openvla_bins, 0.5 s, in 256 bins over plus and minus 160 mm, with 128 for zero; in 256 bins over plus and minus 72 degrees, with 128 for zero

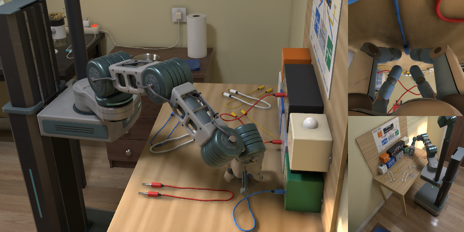R 196 146 1280, 9 32 94, -68 -67 30, 29, tips 0 -24 157, 23 0 157, 0 23 157, -24 0 157. Base. Camera 1551, -5 -88 -47

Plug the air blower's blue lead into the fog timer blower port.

128 139 134 128 128 128 18 128 137 128 121 128 128 128 119 128 137 128 128 128 128 128
